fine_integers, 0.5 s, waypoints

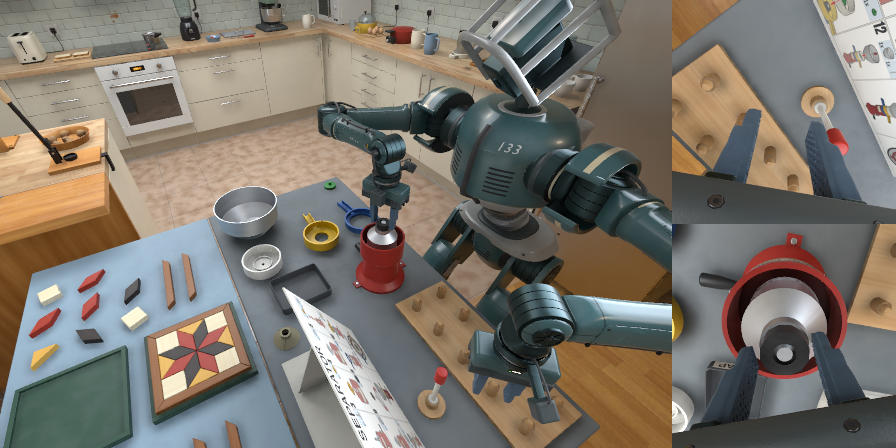R 331 -89 212, 1 0 -100, -40 92 0, 45. L 420 360 204, 1 -1 -100, 71 -71 2, 38. Base. Camera 751 469 779, -35 -69 -64, -88 47 -4
33091,-8880,21240,-6411,30666,-11,4456,42022,35958,20368,28904,11972,151,3772,0,0,0

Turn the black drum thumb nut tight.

33119,-8920,20991,-19099,24919,-68,2756,41983,36006,20241,28926,12014,143,3772,-44,-16,0
